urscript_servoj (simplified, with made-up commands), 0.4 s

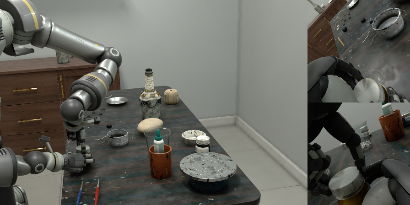R joints 22 13 -78 88 -152 9 -118, 279 232 779, -40 81 -42, 90 44 0, 45, tips 15 11 104, 19 68 105, 4 69 105, -9 36 47, -18 35 43. L joints 57 52 -96 123 68 -105 -146, 273 232 818, -1 -1 -100, 71 -71 0, 38, tips 25 -11 104, 20 -63 105, 4 -60 105, -8 -36 47, -18 -35 43. Torso joints 272. Camera 1202 -620 1384, -55 78 -31, 82 56 -4
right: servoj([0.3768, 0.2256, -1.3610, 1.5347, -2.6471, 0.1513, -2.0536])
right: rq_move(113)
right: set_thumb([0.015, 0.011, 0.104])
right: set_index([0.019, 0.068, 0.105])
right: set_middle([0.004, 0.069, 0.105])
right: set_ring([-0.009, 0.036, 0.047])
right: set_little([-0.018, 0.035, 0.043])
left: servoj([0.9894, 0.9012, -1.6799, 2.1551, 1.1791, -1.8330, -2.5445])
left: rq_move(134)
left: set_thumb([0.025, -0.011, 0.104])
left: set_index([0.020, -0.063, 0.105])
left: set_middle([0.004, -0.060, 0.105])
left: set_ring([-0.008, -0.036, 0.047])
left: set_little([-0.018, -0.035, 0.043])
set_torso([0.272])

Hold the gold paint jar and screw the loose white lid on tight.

right: servoj([0.3942, 0.2310, -1.3809, 1.5375, -2.6318, 0.1481, -2.0503])
right: rq_move(159)
right: set_thumb([0.013, 0.055, 0.087])
right: set_index([0.017, 0.043, 0.099])
right: set_middle([0.004, 0.045, 0.097])
left: servoj([1.1461, 0.8482, -1.9176, 2.2096, 1.0727, -1.8191, -2.6692])
left: rq_move(185)
left: set_thumb([0.010, -0.056, 0.085])
left: set_index([0.018, -0.037, 0.096])
left: set_middle([0.005, -0.042, 0.098])
left: set_ring([-0.008, -0.036, 0.046])
left: set_little([-0.018, -0.035, 0.044])
